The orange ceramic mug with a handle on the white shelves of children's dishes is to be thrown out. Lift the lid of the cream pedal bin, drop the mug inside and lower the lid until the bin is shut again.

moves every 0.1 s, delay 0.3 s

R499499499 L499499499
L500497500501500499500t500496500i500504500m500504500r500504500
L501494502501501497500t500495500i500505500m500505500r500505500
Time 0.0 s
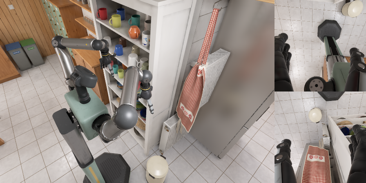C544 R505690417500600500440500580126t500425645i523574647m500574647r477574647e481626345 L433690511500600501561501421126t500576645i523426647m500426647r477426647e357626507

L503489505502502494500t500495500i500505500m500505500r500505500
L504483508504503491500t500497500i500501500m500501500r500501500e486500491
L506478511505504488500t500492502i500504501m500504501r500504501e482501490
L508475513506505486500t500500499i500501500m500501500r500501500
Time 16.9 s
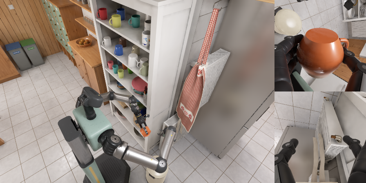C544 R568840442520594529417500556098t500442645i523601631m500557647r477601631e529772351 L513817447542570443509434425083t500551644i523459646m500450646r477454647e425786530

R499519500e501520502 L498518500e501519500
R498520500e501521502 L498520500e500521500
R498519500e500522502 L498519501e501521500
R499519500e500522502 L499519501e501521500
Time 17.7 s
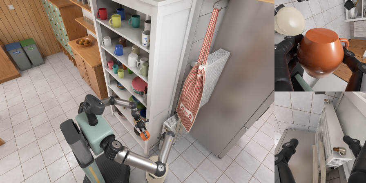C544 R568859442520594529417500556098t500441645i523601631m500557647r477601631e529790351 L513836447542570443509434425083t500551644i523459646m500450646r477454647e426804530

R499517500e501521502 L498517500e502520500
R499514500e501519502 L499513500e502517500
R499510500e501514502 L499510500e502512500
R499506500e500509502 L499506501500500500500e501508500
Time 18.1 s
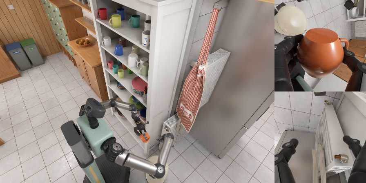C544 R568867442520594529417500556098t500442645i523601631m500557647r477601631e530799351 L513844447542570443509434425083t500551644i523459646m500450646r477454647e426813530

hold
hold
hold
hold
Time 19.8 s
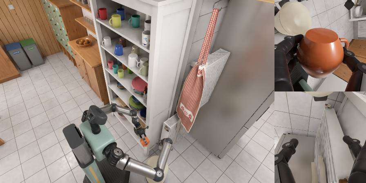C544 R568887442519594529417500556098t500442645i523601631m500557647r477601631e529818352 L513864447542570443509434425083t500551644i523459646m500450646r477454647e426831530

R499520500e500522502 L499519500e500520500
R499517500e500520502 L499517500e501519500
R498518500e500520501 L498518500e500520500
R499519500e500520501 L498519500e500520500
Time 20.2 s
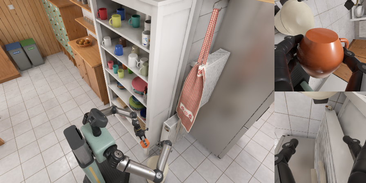C544 R568896442519594529417500556098t500442645i523601631m500557647r477601631e529827351 L513873447542570443509434425083t500551644i523459646m500450646r477454647e426840530

R499518500e500520502 L499518501e500519500
R499518500e500519502 L499518500e500519500
R499518500e500519502 L499518500e500519500
R499516500e501519502 L499516500e501518500
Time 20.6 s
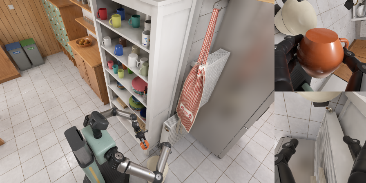C544 R568905442520594529417500556098t500442645i523601631m500557647r477601631e529835351 L513882447542570443509434425083t500551644i523459646m500450646r477454647e426849530

R499518500e500520502 L499517500e501519500
R499519500e500521502 L499518500e500520500
R499518500e500520502 L499518501e500520500
R499517500e501520502 L499517500e500519500
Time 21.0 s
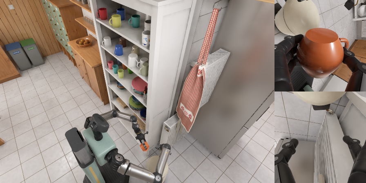C544 R568913442520594529417500556098t500442645i523601631m500557647r477601631e529843351 L513890447542570443509434425083t500551644i523459646m500450646r477454647e426857530

R499518500e500520501 L499519500e500520500
R499518500e500520501 L499518500e500519500
R499517500e500519502 L499517500e500518500
R499516500e501518502 L499516500e500518500
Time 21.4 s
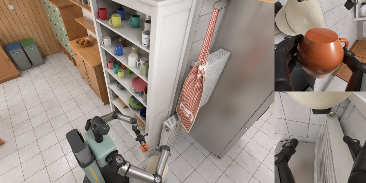C544 R568923442520594529417500556098t500442645i523601631m500557647r477601631e529854351 L513900447542570443509434425083t500551644i523459646m500450646r477454647e426868530

R499517500e501519502 L499517501e500519500
R500519500e500520501 L499518501e500519500
R499518500e500520501 L499518500e500519500
R499517500e500520501 L499517500e500519500
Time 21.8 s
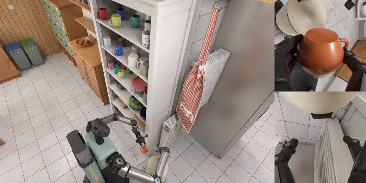C544 R568930442520594529417500556098t500442645i523601631m500557647r477601631e529860352 L513907447542570443509434425083t500551644i523459646m500450646r477454647e426874530

R499518500e500520501 L499517500e500519500
R499518500e501520502 L499517500e500519500
R499517500e501520502 L499518500e500519500
R499516500e501519501 L499516500e501518500
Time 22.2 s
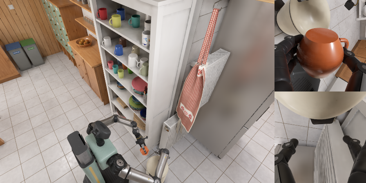C544 R568938442520594529417500556098t500442645i523601631m500557647r477601631e529868351 L513915447542570443509434425083t500551644i523459646m500450646r477454647e426882530

R500513500e501518501 L499512500e502517501
R500508500e501513502 L499508500e502512500
R499504500e500507502 L499504500e500507500
hold
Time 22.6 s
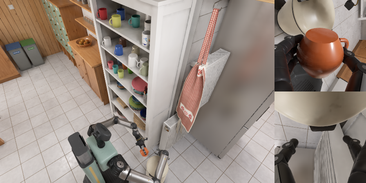C544 R568947442520594529417500556098t500442645i523601631m500557647r477601631e530879351 L513923447542570443509434425083t500551644i523459646m500450646r477454647e426892530

hold
hold
R500506502
R500513504
R500521506500501499500
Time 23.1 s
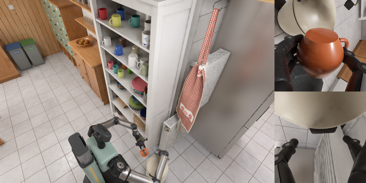C544 R568948442520594529417500556098t500442645i523601631m500557647r477601631e530880352 L512925447542570443509434425083t500551644i523459646m500450646r477454647e426894530

R500526508
R499526508
R499521507t500502500i500502498m500498500r500502498
R499514504t500505500m500495500
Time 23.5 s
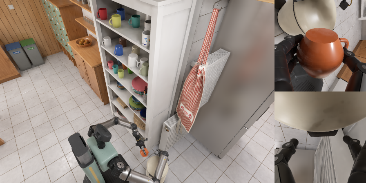C544 R568955444520594529418500557098t500441645i523601631m500557647r477601631e529884354 L512925447542570443509434425083t500551644i523459646m500450646r477454647e426894530

R500508502
R500503501m500495500r500502498
hold
hold
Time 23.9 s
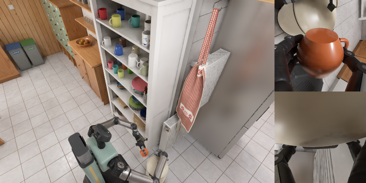C544 R568963447520593529418500557093t500444645i523601631m500554647r477601631e528887356 L513925447542570443509434425083t500551644i523459646m500450646r477454647e426894530

Ri500501499m500495500r500502498
Rt500505500i500499501m500489500r500500499
Rt500511500i500496504m500481499r500497502
Rt500515500i500493506m500478498r500495504
Rt500515499i500492506m500481497r500495504
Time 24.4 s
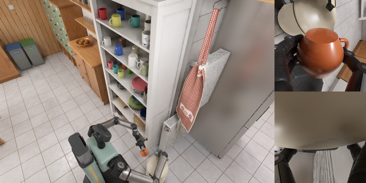C544 R568964447520593529418500557087t500446645i523601630m500550646r477600632e528887356 L512925447542570443509434425083t500551644i523459646m500450646r477454647e426894530

Rt500515498m500485497r500496503
Rt500513498i500493505m500488498r500497502
Rt500514498i500493505m500488498
Rt500510499m500493500
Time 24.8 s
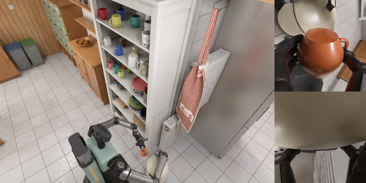C544 R568964447520594529418499557052t500459645i523598633m500528645r477592638e528887356 L512925447542570443509434425083t500551644i523459646m500450646r477454647e426894530

R499499500499500499500t500507500m500497501r500498501
Rt500505500m500499501r500499501
Rt500504500m500499500r500500499
Rt500503500m500500501r500502498
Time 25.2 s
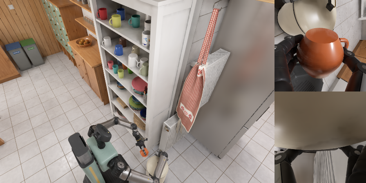C544 R568964447520594529418499557049t500461645i523597634m500527645r477589640e528887357 L513925447542570443509434425083t500551644i523459646m500450646r477454647e426894530

R499498500t500503500i500495504m500501500r500505496
R499492500503500497500t500503500i500496503m500501500r500505497
R499483500506500495500t500503500i500498501m500501500r500505497
R498472498509499492500i500499500r500504497
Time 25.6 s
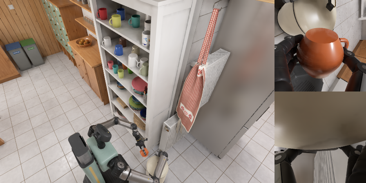C544 R568964447520594528418500558053t500459645i523596634m500530646r477590639e529887357 L513925447542570443509434425083t500551644i523459646m500450646r477454647e426894530

R497462497512499490500i500501499m500501500r500504497
R495457494514500489500t500503500i500502499r500504497
R493456492515500488500i500502499r500503497
R490456489516499488500i500501499r500502498
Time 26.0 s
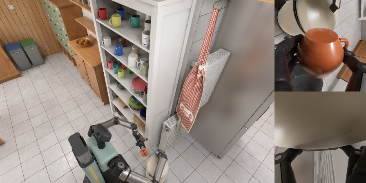C544 R568955446527589538418500558054t500459645i523596634m500531646r477595636e527886350 L513925447542570443509434425083t500551644i523459646m500450646r477454647e426894530

R489457487516499488500
R487459485516499489500i500501499
R485460482516499489500r500501499
R484463480516500488500r500501499
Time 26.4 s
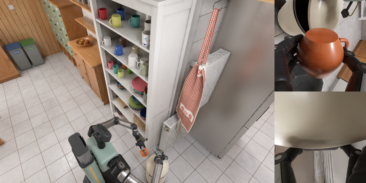C544 R565937443540572556418500558055t500459645i523598633m500532646r477598633e521878330 L512925447542570443509434425083t500551644i523459646m500450646r477454647e426894530

R482465479516500488500
R481468477515499488500
R479470475516499488500
R478472473516500489500r500501500e483476489
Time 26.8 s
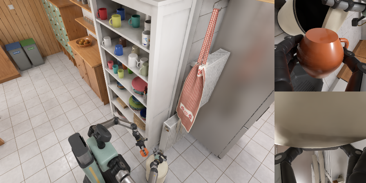C544 R559921434550550570419500558055t500459645i523600631m500532646r477599632e510862313 L512925447542570443509434425083t500551644i523459646m500450646r477454647e426894530

R477475472516500488500e489485493
R476478470516500488500e493493496
R476482469516500488500i500503498m500505500r500502498e499500499
R479487475513500490500e502507500
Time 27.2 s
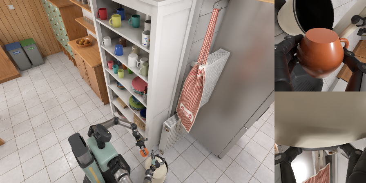C544 R550906421556521580418500558056t500458645i523600631m500532646r477601631e500844305 L512925447542570443509434425083t500551644i523459646m500450646r477454647e426894530

R486494484508500493500t500505499
hold
Rt500506499 L499499501
R499499500t500505500
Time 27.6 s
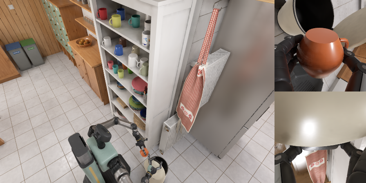C544 R542900410558499582418500558059t500458645i523603629m500536646r477602629e499844304 L513925447542570443509434425083t500551644i523459646m500450646r477454647e426894530

Rt500505500 L499498500
Rt500505500
hold
hold
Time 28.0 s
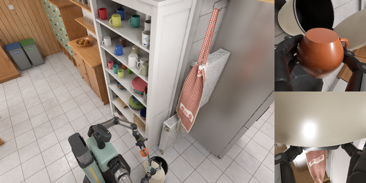C544 R542900409558498581419501558058t500461645i523603629m500536646r477603629e499844304 L512925447542570443509434425083t500551644i523459646m500450646r477454647e426894530

R497500501t500504500
R495500500501500499500
R494501499502500499500
R495501499502500499500
Lt500460493m500522498r500523497
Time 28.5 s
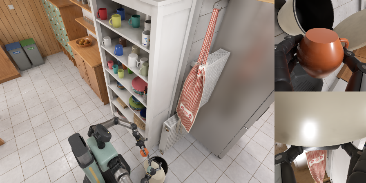C544 R542899409558497581419501558057t500461645i523603629m500536646r477603629e499843304 L512925447542570443509434425083t500551644i523459646m500450646r477454647e426894530

R497501501501499500500t500504500
hold
R498501502
L500499499
